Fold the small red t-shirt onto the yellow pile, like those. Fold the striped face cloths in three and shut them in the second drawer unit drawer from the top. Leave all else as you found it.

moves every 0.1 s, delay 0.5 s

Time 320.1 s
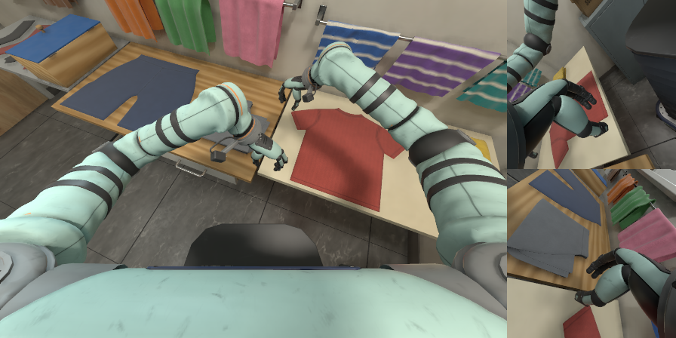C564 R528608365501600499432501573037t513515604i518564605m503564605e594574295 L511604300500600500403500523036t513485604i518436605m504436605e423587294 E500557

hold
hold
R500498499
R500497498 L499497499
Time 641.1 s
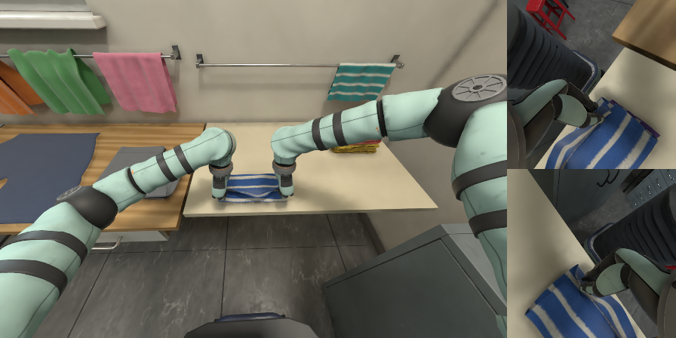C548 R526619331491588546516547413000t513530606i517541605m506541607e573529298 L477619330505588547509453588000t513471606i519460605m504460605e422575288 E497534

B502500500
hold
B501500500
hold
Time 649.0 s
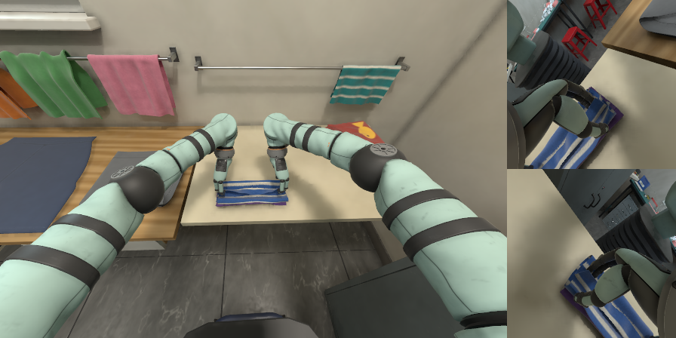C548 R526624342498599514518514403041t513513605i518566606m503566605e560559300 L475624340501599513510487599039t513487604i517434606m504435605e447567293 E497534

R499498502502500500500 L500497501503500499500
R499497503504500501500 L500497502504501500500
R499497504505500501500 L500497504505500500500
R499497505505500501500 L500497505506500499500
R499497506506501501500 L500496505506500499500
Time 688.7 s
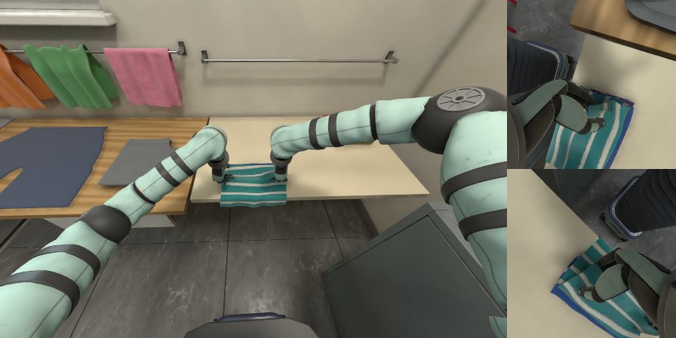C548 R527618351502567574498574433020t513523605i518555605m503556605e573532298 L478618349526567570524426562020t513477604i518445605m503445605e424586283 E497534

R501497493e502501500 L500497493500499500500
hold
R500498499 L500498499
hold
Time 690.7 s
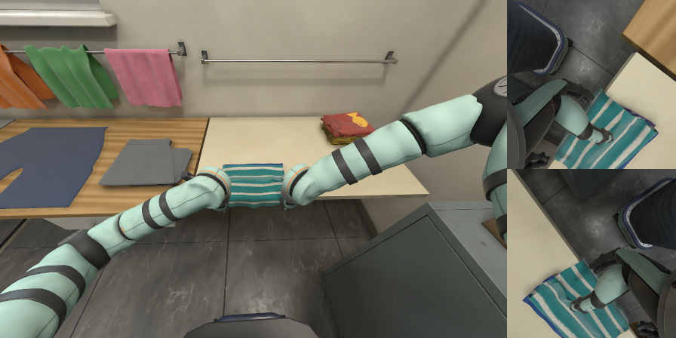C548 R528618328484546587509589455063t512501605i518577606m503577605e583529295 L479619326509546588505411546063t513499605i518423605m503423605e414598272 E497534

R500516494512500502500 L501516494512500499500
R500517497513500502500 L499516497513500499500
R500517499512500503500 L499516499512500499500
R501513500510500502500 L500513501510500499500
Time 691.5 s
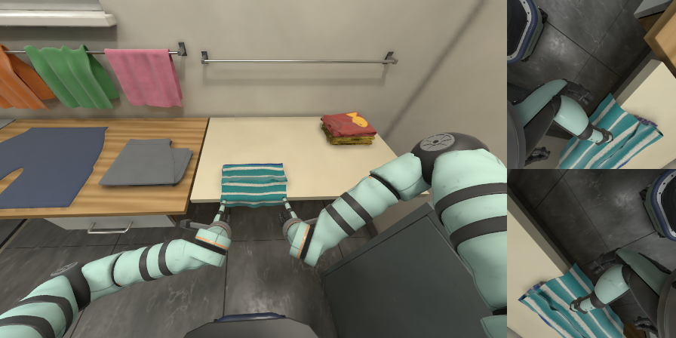C548 R528631320482512598503599488063t512501605i518577606m503577605e583556298 L479631317509513599501401513063t513499605i518423605m503423605e409607259 E497534

hold
hold
R500498500
L500499500
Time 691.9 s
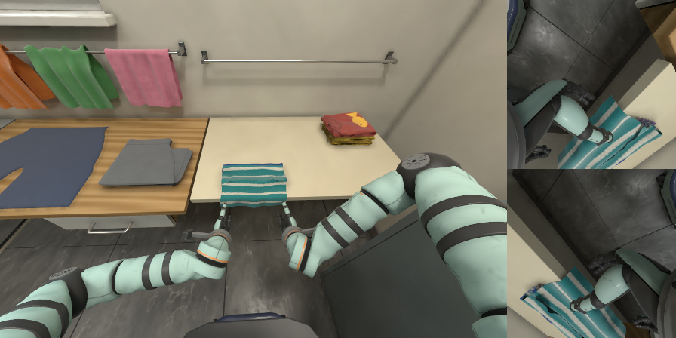C548 R529635320482504598501600497063t512501605i518577606m503577605e582561297 L479635318509504599500400504063t513499605i518423605m503423605e408607258 E497534

hold
hold
R500500500 L500501501
R500502502501500500500 L500503503501500500500
R500505504502500501500 L500504504
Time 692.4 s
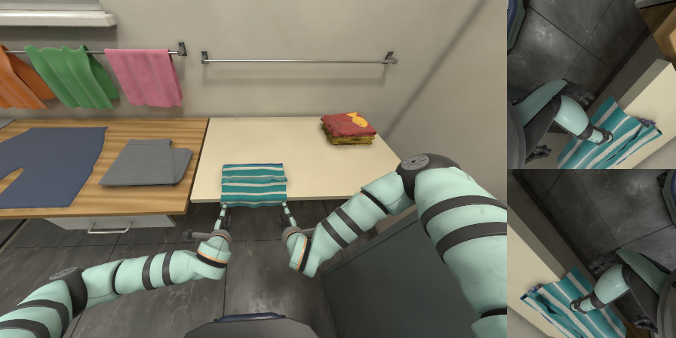C548 R529635320482503598501600497063t512501605i518577606m503577605e582561297 L479635318509504599500400504063t513499605i518423605m503423605e408607258 E497534

R500506506 L500505505502500499500
R499505507501499501500e495501502 L499505507
R499503508502499501500e495500502 L499504509502500500500
R500501509 L499501510
R500499510 L500498510
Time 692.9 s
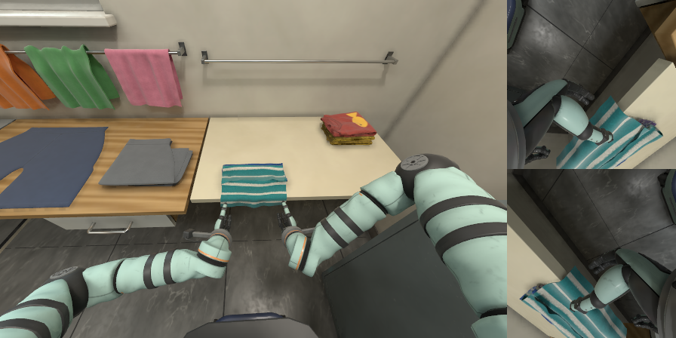C548 R528636321482503598501600497063t512501605i518577606m503577605e582561297 L479636319509503600501400503063t513499605i518423605m503423605e408607258 E497534

R500498509 L500498509
R500498510 L499498510
R499499510 L499499510
R499498509 L500499509
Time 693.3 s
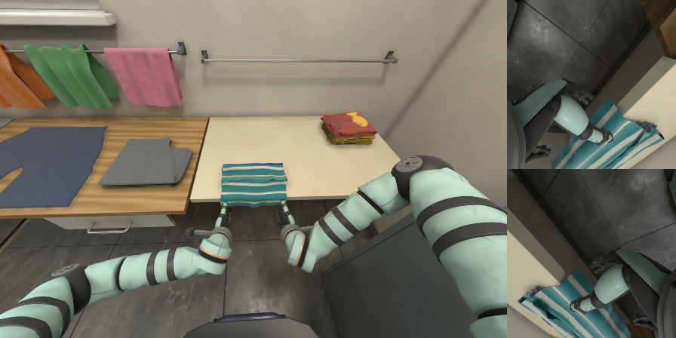C548 R528638325481500598500600500063t512501605i518577606m503577605e581562297 L479638323509500600500400500063t513499605i518423605m503423605e409606260 E497534

R500496508 L500496508
R500494505 L500493505
R500491502 L500491501
R500489499 L500489499
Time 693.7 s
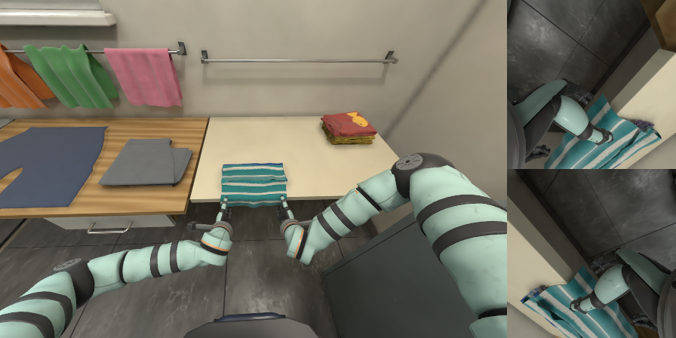C548 R528638330481500598500600500063t512501605i518577606m503577605e580561298 L479638328509500600500400500063t513499605i518423605m503423605e410604262 E497534

R500489495 L500490496
R500491493 L500491493
R500493491 L500492491
R501493490 L500493490
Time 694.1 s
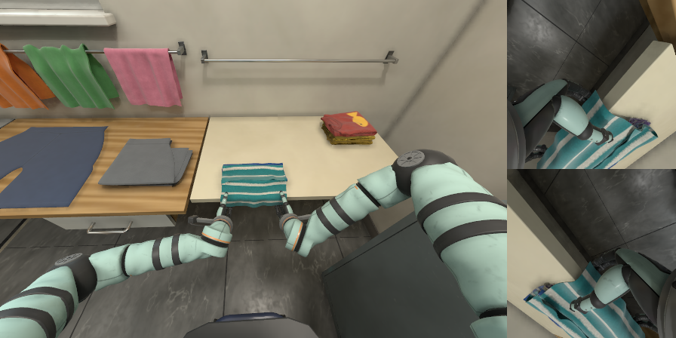C548 R528637333481500598500600500063t512501605i518577606m503577605e580558298 L478637331509500600500400500063t513499605i518423605m503423605e410603264 E497534

R501493490 L501493490
R500493490e498497500 L501493491
R500494492 L500494492
R500495494 L500496494
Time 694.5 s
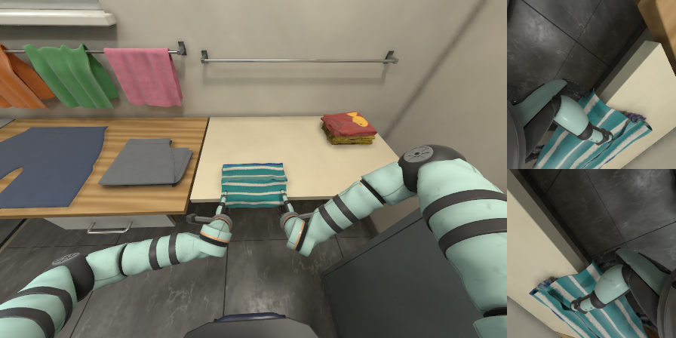C548 R528633331481500598500600500063t512501605i518577606m503577605e582556298 L479633329509500600500400500063t513499605i518423605m503423605e409603263 E497534

L500498496
hold
hold
hold
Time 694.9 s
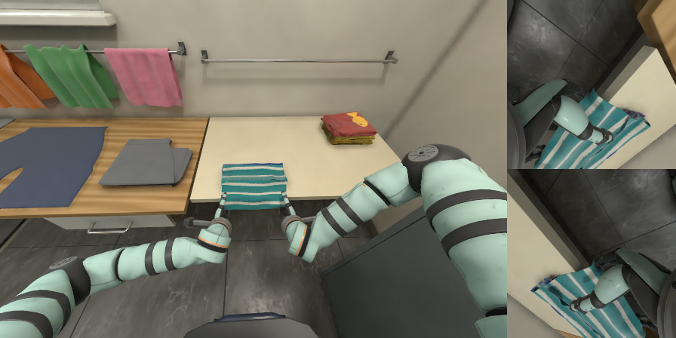C548 R528631327481500598500600500063t512501605i518577606m503577605e582555298 L479631326509500600500400500063t512499605i518423605m503423605e408604262 E497534

R500499498t500501500i500498500m500497500 Lt500498500i500503500m500503500
Rt500504500i500496500m500495500 L501499498t500495500i500505500m500505500
R500500498499500500500m500495500 L501499498499500500500i500505500m500505500
Ri500496500m500495500 L500500498t500495500i500505500m500505500
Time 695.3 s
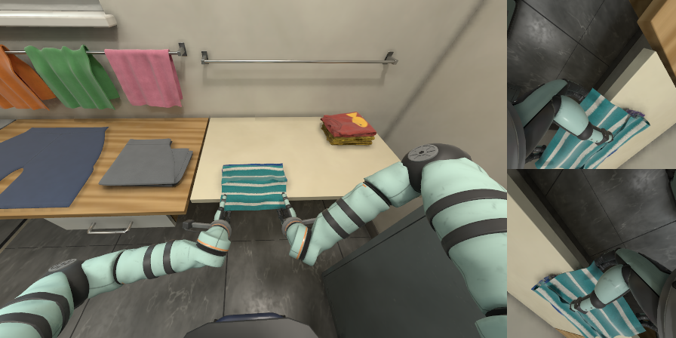C548 R528631326481500598500600500063t512501605i518577606m503577605e582555298 L479631324509500600500400500063t513499605i518423605m503423605e408604261 E497534

R500500498499501499500t500503500i500496500m500495500 Lt500496500i500505500m500505500
Rt500503500i500496500m500495500 L500499498499500500500t500496500i500505500m500505500
R500500498t500503500i500496500m500495500 L500499498t500496500i500505500m500505500
R500500498499500500500t500503500i500495500m500495500 Lt500496500i500505500m500505500
Rt500504500i500495500m500495500 L500500498499500500500t500496500i500505500m500505500
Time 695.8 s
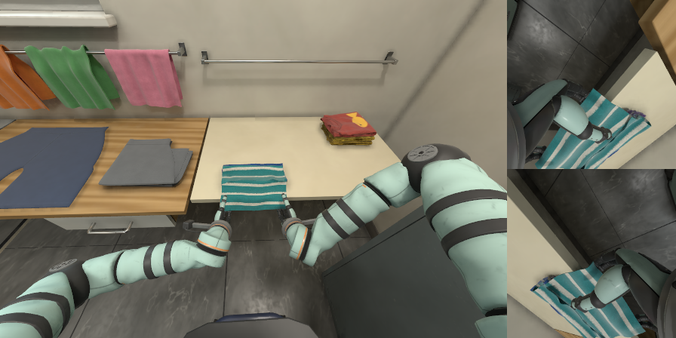C548 R528631326481501598500600499055t513505605i518573606m503572605e582556298 L479631324509501600500400501053t513494605i518429605m503428605e408605261 E497534

R500499498i500495500m500495500 Lt500496500i500505500m500505500
Rt500504500i500494500m500495500 L500499498t500496500i500505500m500505500
R500500498499500500500t500504500i500494500m500495500 L500500498t500496500i500505500m500505500
Rt500504500i500494500m500495500 L500500498499500500500t500495500i500505500m500505500
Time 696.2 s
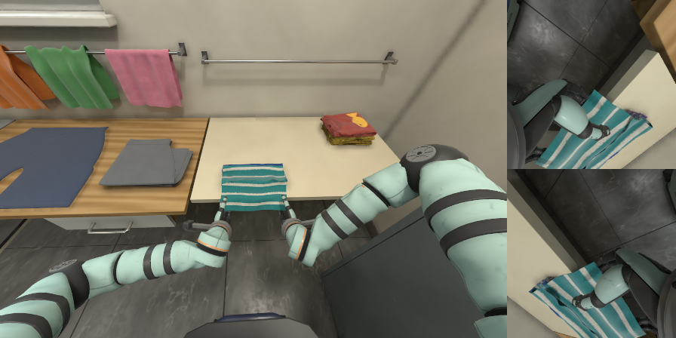C548 R528632325482502598500600498046t513508605i517568606m503565605e582556298 L479632324509502600500400502042t513489605i518435605m503434605e408605261 E497534

Rt500505500i500494500m500495500 Lt500495500i500505500m500505500
R500500498499500500500t500505500i500494500m500495500 L501499498t500495500i500505500m500505500
Rt500506500i500494500m500495500 L501499498499500500500t500495500i500505500m500505500
R500500498t500506500i500494500m500495500 L500500498t500495500i500506500m500505500
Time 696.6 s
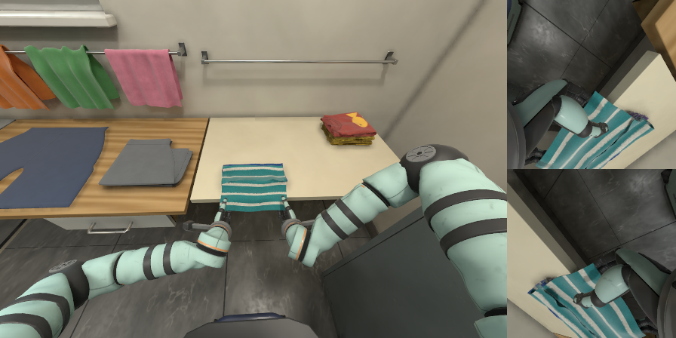C548 R528632325482503598500600497035t513512605i517561606m504559605e582556298 L479632323509503600500400503031t513485605i518441605m503440605e408605261 E497534

Rt500506500i500494500m500495500 Lt500495500i500506500m500505500
Rt500506500i500494500m500494500 Lt500495500i500506500m500506500
Rt500506500i500493500m500494500 Lt500495500i500506500m500506500
Rt500506499i500493499m500494499 Lt500495500i500506500m500506500
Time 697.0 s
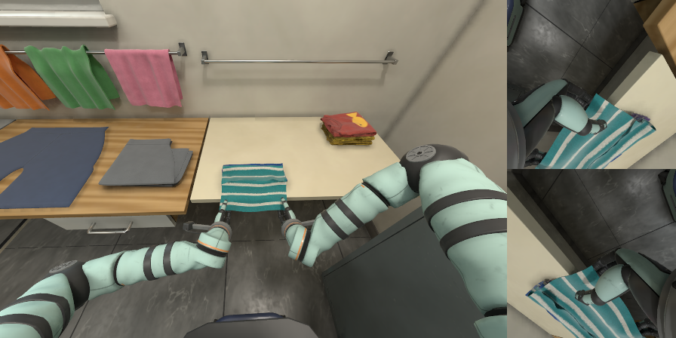C548 R528633325482504598500600496023t513518605i517553606m504553605e582556298 L479633323509505599500400505020t513479605i518447606m504446605e409605261 E497534

Rt500506499i500492498m500494499 Lt500494500i500507499m500506500
Rt500506500m500495500 Lt500494499i500506498m500506499
Rm500495500 Lt500494500m500506500
Rt500505500 Lt500496499m500502499
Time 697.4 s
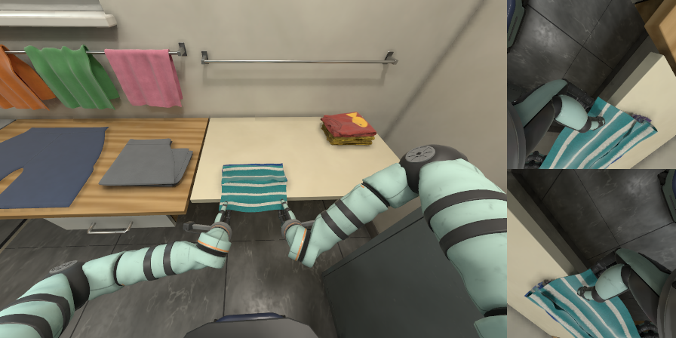C548 R528633325482504598500600496009t513525605i518546606m504546606e582556298 L479633322509505599500400505007t513473605i518454606m504453606e409605261 E497534

Rt500507500 Lt501488496i499507497m500504497
Rt500506498 Lt502479493i498511495m501506496
Rt501514495i499491496m501495497 Lt502475490i497514493m501508496
Rt502521492i498486494m501492496
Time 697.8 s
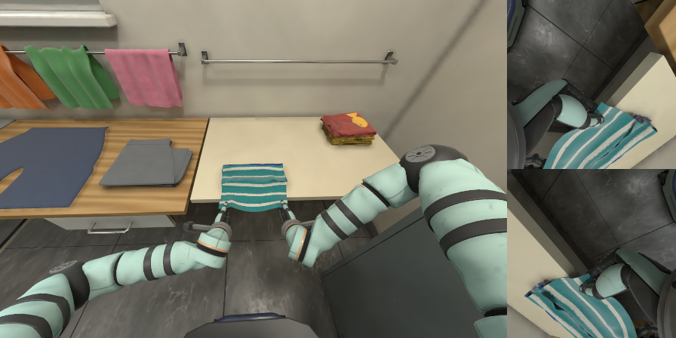C548 R528633325482504598500600496000t513529605i518541605m503540606e582556298 L479633322509505599500400505000t513471605i518460605m503459606e409605261 E497534

Rt502524490i498485493m501492496
Li497514493
hold
hold
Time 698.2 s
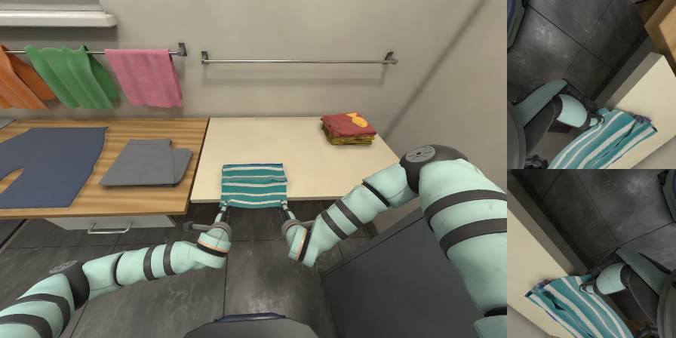C548 R528633325482504598500600496000t513530606i518541605m504539606e582556298 L479633322509505599500400505000t513471606i518460605m504461605e409605261 E497534

R500499499
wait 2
R500496500497500499500 L500496499497500501500
R500493500493500498500 L500494499494500501500
R501490500490500498500 L499491500491500501500
R501489501488500498500 L499489501488500501500
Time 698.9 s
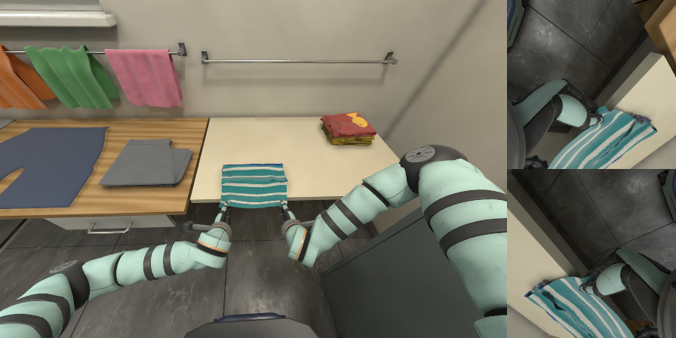C548 R528633325482504598500600496000t512530605i517540605m506539606e582556298 L479633322509505599500400505000t513470605i518460605m505461605e409605261 E497534

R500488501487500497500 L500488502487500501500
R500488501487500497500 L500488502487500502500
R500488502487500498500 L499488502487500502500
R500488503487500498500 L500489502487500501500
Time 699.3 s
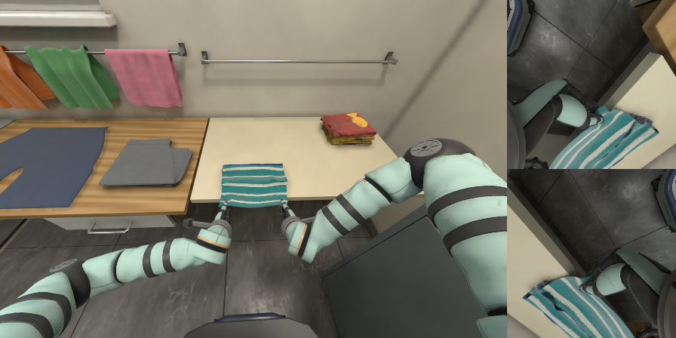C548 R528631325482514597503599486000t512530605i517540605m506539606e582550298 L479631322509514599501401514000t513470605i518460605m505461605e409604262 E497534

R500489502487500497500 L500489502486500501500
R500490502486500497500 L499489502486500501500
R500490503486500497500 L499490502487500501500
R500489503487500497500 L500490503487500501500
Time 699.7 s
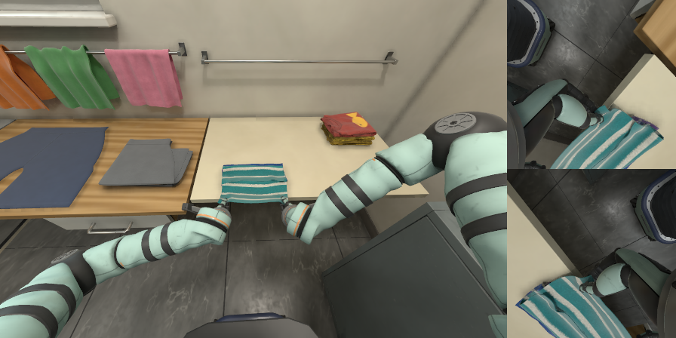C548 R529627325483534593506594467000t512530605i517540605m506539606e581538298 L478627323509533594504406533000t513470605i518460605m505461605e411601267 E497534

R500489503487500498500e498488497 L500490503486500502500
R500490503487500498500e501494498 L499490503486500502500
R501491503487500497500e497498500 L500490503487500501500
R500491504486500497500 L500491504487500501500
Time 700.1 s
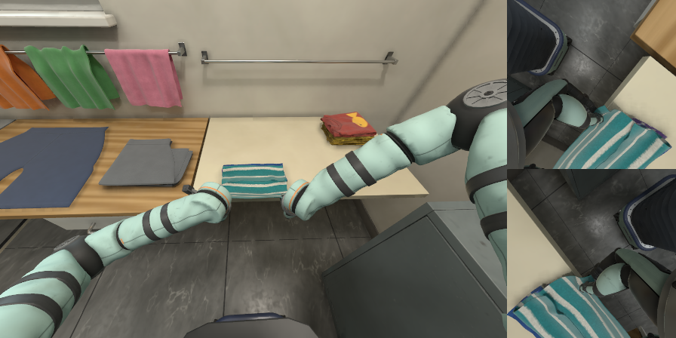C548 R529624327484553584510585448000t512530605i517540605m506539606e578527296 L478624324509552585505415552000t512470605i518460605m505461606e413596273 E497534

R500492503486500497500 L499491504487500501500
R500492503487500497500 L499491504486500501500
R500492504487500498500 L500491504486500501500
R500492504487500498500 L500492504487500501500
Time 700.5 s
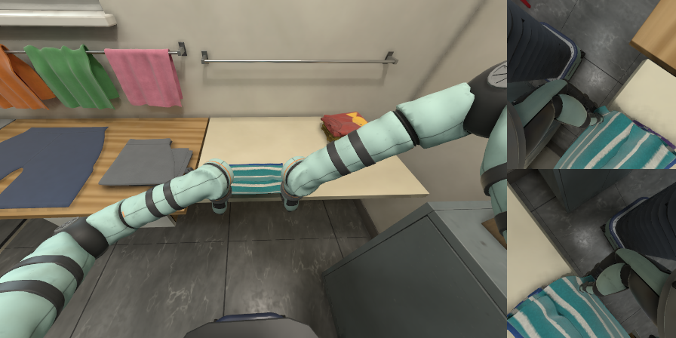C548 R529620328487568572513573433000t512530605i517540605m506539606e577522295 L478621325507568573507427568000t512470605i518460605m505461606e416588280 E497534

R500494503489500498500 L500493503490500501500
R500496501492500498500 L500494502493500501500
R500497500
hold
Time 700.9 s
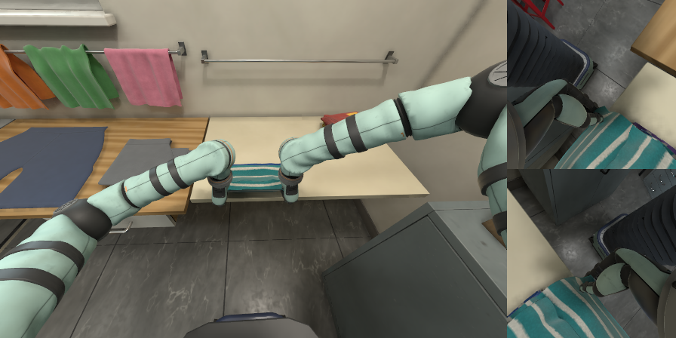C548 R529618329489582556515557419000t512530605i517540605m506539606e577523295 L478618327506582556508443582000t512470605i518460605m505461606e419579286 E497534

L500498498500500500500
hold
hold
hold
